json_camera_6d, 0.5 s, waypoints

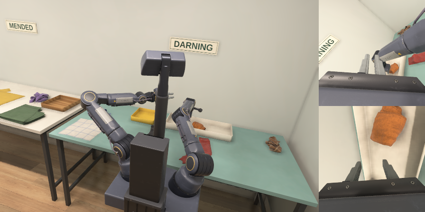R 260 78 1728, 12 46 88, -26 87 -42, 55. L 85 -71 1372, 91 -8 41, 13 99 -10, 13. Base. Camera 861, 8 -92 -40
{"right": {"position": [0.260, 0.078, 1.728], "rotation": [0.957, 0.182, -0.225, -0.264, 0.867, -0.422], "gripper": 0.055}, "left": {"position": [0.085, -0.071, 1.372], "rotation": [0.392, -0.147, -0.908, 0.134, 0.986, -0.102], "gripper": 0.013}, "base": [0.000, 0.000, 0.000]}

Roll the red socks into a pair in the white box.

{"right": {"position": [0.260, 0.078, 1.728], "rotation": [0.957, 0.182, -0.225, -0.264, 0.867, -0.422], "gripper": 0.055}, "left": {"position": [0.084, -0.075, 1.370], "rotation": [0.223, -0.710, -0.668, 0.340, 0.699, -0.630], "gripper": 0.013}, "base": [0.000, 0.000, 0.000]}
